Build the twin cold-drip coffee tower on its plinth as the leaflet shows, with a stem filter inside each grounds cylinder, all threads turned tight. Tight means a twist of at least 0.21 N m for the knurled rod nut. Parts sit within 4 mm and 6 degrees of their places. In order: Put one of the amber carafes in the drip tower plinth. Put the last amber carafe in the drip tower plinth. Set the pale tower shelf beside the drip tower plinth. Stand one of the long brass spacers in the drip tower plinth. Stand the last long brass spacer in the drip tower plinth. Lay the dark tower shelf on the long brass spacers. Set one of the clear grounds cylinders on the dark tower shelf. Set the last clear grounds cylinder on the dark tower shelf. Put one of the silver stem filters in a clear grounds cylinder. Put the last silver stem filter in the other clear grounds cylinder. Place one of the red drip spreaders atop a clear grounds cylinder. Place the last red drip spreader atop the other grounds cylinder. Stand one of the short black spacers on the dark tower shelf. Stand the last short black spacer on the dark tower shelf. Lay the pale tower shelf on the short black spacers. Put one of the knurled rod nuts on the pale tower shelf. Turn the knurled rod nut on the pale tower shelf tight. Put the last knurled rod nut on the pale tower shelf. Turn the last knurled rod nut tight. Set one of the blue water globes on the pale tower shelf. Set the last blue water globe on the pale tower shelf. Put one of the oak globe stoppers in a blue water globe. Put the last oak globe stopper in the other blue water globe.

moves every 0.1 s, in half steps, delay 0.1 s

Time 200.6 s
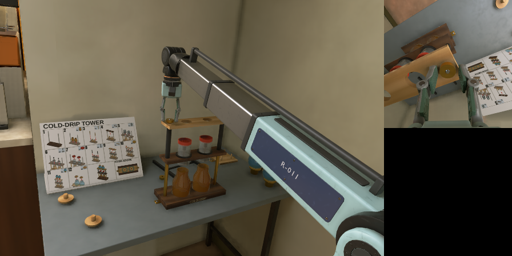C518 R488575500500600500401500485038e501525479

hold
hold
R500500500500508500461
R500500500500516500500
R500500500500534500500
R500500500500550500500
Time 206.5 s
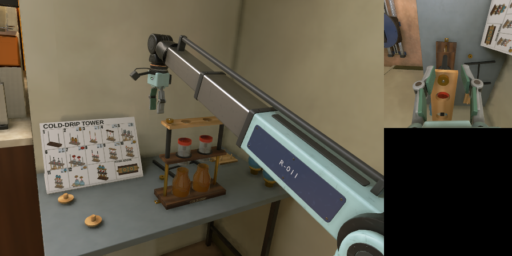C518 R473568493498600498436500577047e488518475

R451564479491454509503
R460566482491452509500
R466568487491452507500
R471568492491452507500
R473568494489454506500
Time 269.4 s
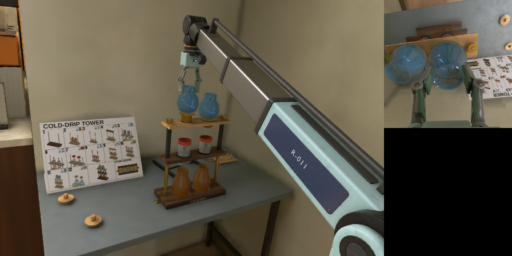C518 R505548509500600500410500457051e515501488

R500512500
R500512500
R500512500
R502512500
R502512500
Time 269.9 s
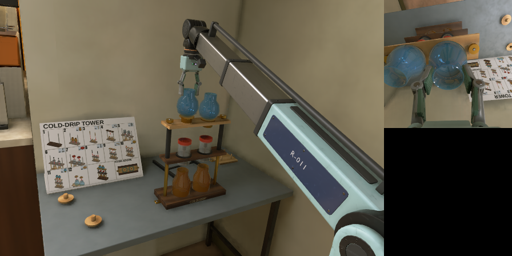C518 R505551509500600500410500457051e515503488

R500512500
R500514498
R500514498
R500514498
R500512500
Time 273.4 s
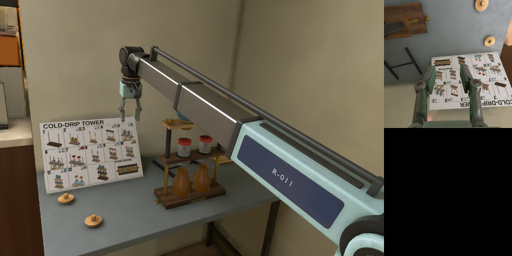C518 R447582497496600508411500454044e464533473

R416610482505498505500
R414610481506498503500
R414610481506498503500
R412608481504498503500
R412606481504498503500
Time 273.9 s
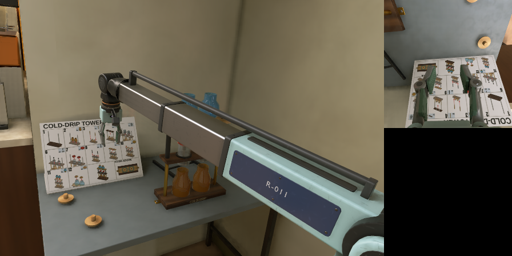C518 R431603493494599511412500453044e452549469

R410606481504498503500
R410606479504496503500
R408604478504498503500
R406602478504498503500
R406600478
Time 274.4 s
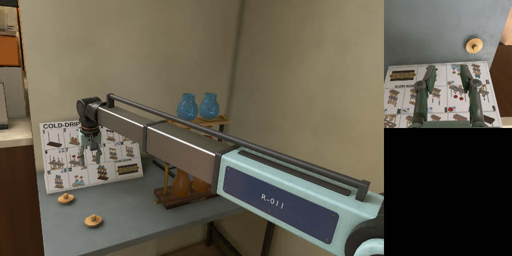C518 R410628489492599514413500451044e432573464

R410594479
R418586480
R434572484
R451556487
R471534492
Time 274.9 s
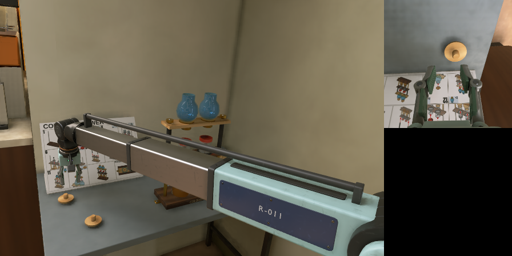C518 R393646485492599515413500451044e417588461

R486518496
hold
hold
hold
R500516500
R502532502
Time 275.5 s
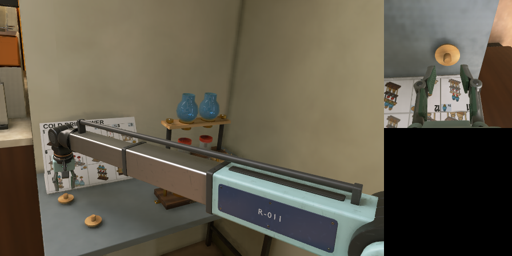C518 R390649484492599515413500451044e415591461

R502544502
R500544502
R500540500
R500534500
R500522500
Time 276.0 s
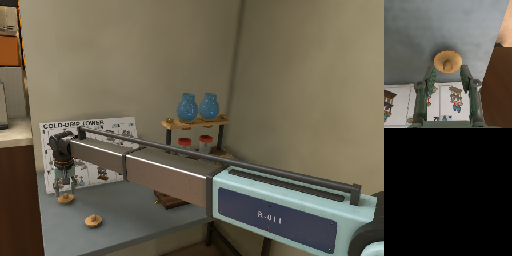C518 R390658484492599515413500451044e415599461

hold
hold
R500502500500500500460
R500500500500500500460
R500500500500500500460
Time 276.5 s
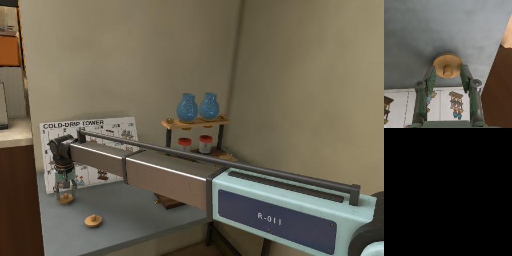C518 R390660484492599515413500451043e415600461

R500500500500500500460
R500500500500500500473
hold
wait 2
R502478500
R506454501
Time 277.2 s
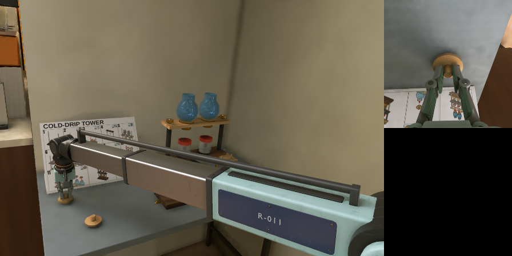C518 R390660484492599515413500451016e415599461

R527432506
R553420512
R576412519500502500500
R588402523
R594396522500502500500
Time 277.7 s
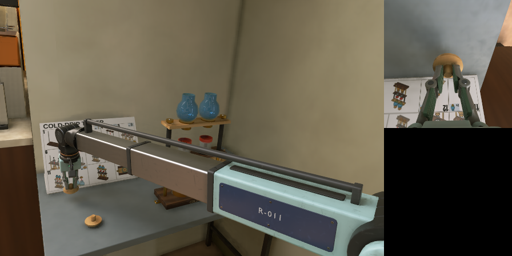C518 R399645486492599515413500451016e425584463

R596396522500502500500
R596394524500504500500
R594392524
R594392524500504500500
R592392522
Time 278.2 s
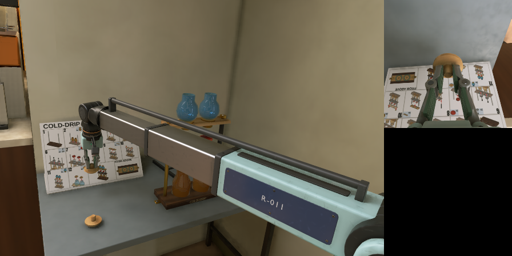C518 R417625491491598515412500453016e440569466

R592390522500504500500
R590390521
R588388521500504498500
R588388521
R588388519500504498500
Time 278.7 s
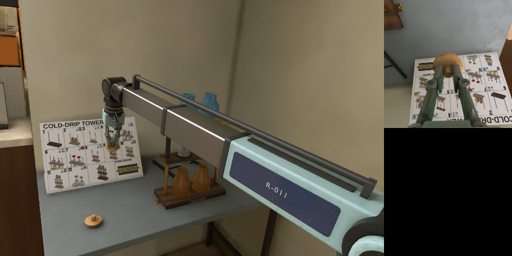C518 R438599496492598515411499455016e461544469

R586386519
R586386519500504500500
R586386519
R588388519
R588388519500502500500
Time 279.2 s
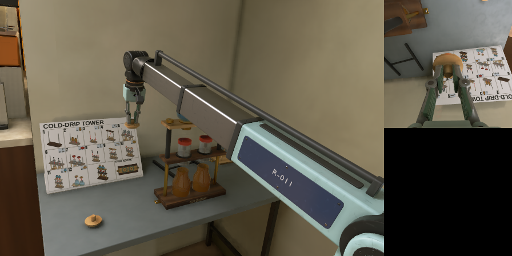C518 R456575500492598516410500457016e477523472

R588388519
R588390517
R594392518
R598396518
R606406520
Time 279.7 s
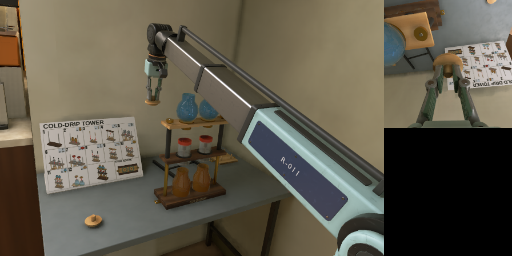C518 R475552504492598516410499457016e495503476

R612420520
R614448519
R611476518
R591508513
R567526510
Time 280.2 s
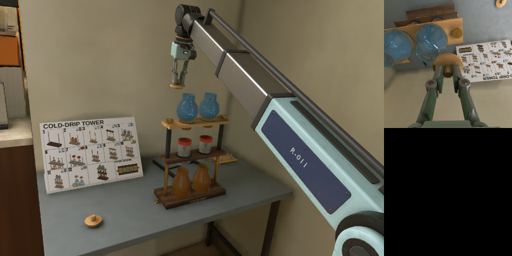C518 R498540508492598515410499457016e515494479

R538524506
hold
hold
hold
hold
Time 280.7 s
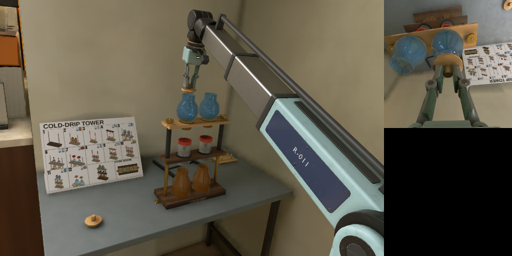C518 R505543509492598516409500457016e519497479

R500504502
R502508502
R502512502
R500512500
R500512500
R500512500
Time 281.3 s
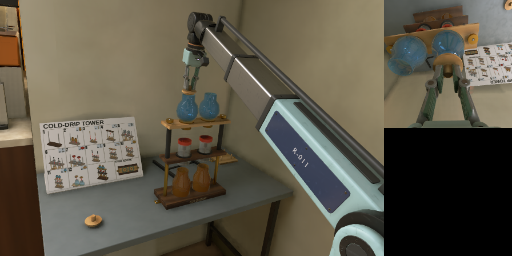C518 R505545509492598515409500457016e519498479

R500514500
R500514500
R500512500
hold
hold
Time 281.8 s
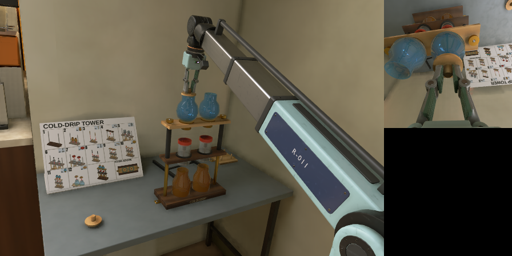C518 R505547509492598516409500457016e519501479

R500504500500500500513
hold
hold
hold
hold
hold
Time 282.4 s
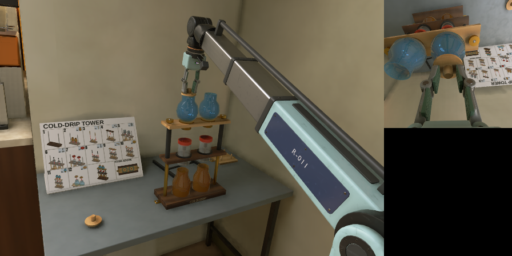C518 R505548509492598516409500457029e519501479

R500478500
R494458497
R472446484
R444454466500500500505
R417482447
R402510437500500500510
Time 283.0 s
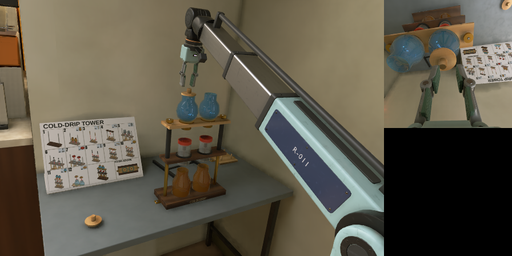C518 R499540506492598516409500458029e512494475

R400544435500498500500
R406570436500496500504
R416592441
R423602444
R431610449500496500500
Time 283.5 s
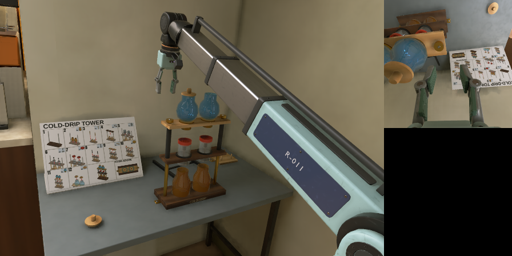C518 R480552493493598516410500456043e496507463

R434614452
R438616453500496502500
R440616453500496502500
R442618453
R442618453500496500500
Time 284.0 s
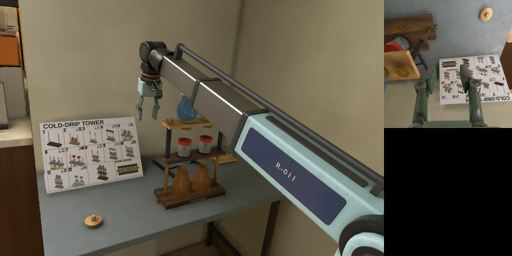C518 R468573483492598516411500454043e487524456

R440618453500496500500
R438616453500494500500
R438616453
R437614450500496500500
R437614450
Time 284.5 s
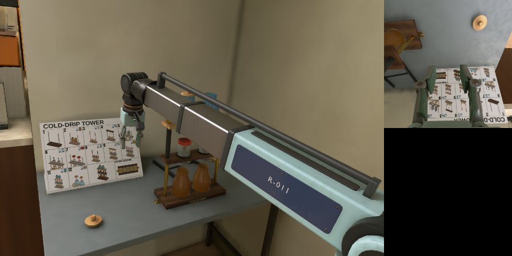C518 R455598474492598515413500451043e477545447

R435612450
R435612450500498502500
R433612448
R433612448
R435610450
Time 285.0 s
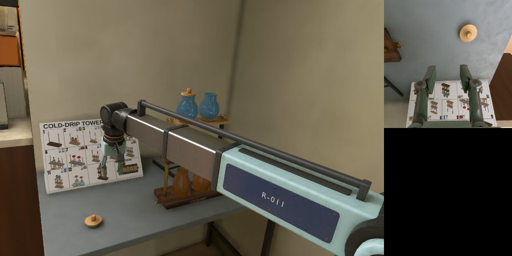C518 R440624462491598515413500450043e463570436

R442606457
R453600465
R467586475
R480570485
R491546493
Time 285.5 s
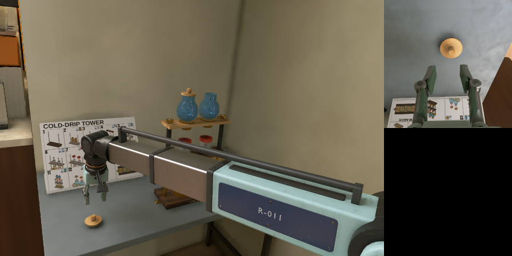C518 R429645454491598515413500450043e454587431

hold
hold
hold
hold
R498516500
R498532500
